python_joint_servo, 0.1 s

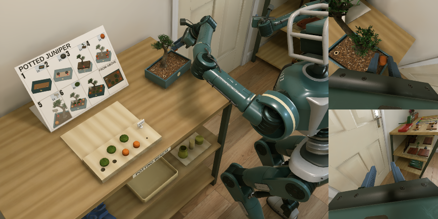R joints 119 52 -127 119 33 -103 -67, 516 -390 950, 58 -76 -30, -78 -62 4, 42. L joints 105 9 -103 66 -117 84 89, 663 96 937, 61 36 -71, 50 -86 -1, 26. Torso joints 246. Base. Camera -286 1052 1957, 49 -46 -74, -68 -73 0
right.servo_j([2.082, 0.916, -2.221, 2.074, 0.583, -1.801, -1.162])
right.gripper.move(0.042)
left.servo_j([1.832, 0.152, -1.801, 1.154, -2.043, 1.472, 1.553])
left.gripper.move(0.026)
torso.move(0.246)
base.move(0.000, 0.000, 0.000)

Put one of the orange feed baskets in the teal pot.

left.servo_j([1.807, 0.139, -1.804, 1.093, -2.049, 1.440, 1.533])
left.gripper.move(0.022)
